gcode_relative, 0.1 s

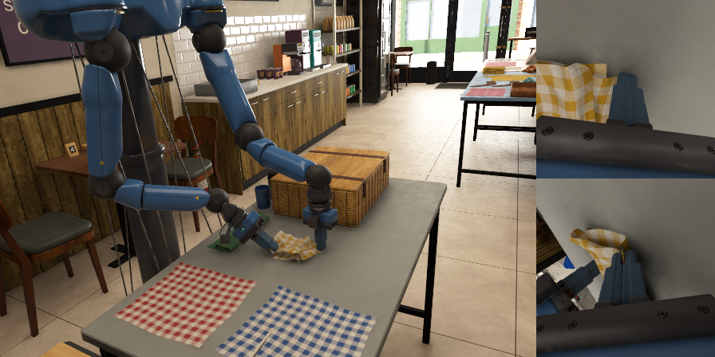R 417 -30 821, 72 19 -67, -68 0 -73, 3. L 542 50 813, 1 -1 -100, 99 -11 1, 0. Base. Camera 993 -974 1451, -49 80 -34, 87 49 -7

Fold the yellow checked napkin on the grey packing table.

T1 G91 G1 X0.0 Y0.0 Z0.0 A0.0 B0.0 C0.0 S5.3
T2 G91 G1 X-1.7 Y1.6 Z0.0 A0.0 B0.0 C1.5 S0.0
